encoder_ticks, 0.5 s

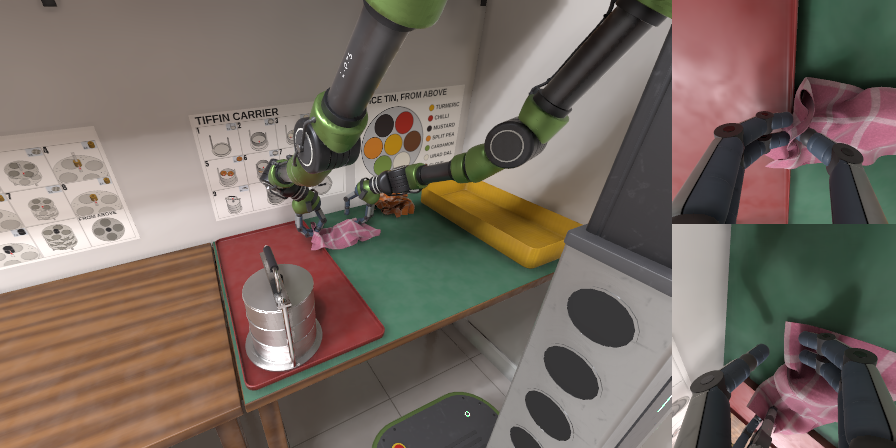R joints -18 22 45 90 -17 89, 659 35 30, 33 33 -88, -76 -47 -46, 32, tips 0 -25 145, 12 24 146, -12 24 147. L joints 8 33 35 44 -83 66, 614 207 31, -1 -9 -100, -7 -99 9, 0, tips 0 13 145, 12 1 140, -12 0 139. Torso joints 738. Base. Camera -228 466 570, 80 -33 -50, -40 -92 -4
1839,2295,2560,3071,1855,3058,32,0,-25,145,12,24,146,-12,24,147,2140,2428,2449,2551,1102,2802,0,0,13,145,12,1,140,-12,0,139,738,0,0,2048

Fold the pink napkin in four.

1839,2294,2561,3069,1855,3060,33,0,-26,145,12,25,147,-12,24,147,2140,2416,2480,2546,1090,2817,0,0,-5,138,12,4,138,-12,3,138,738,0,0,2048
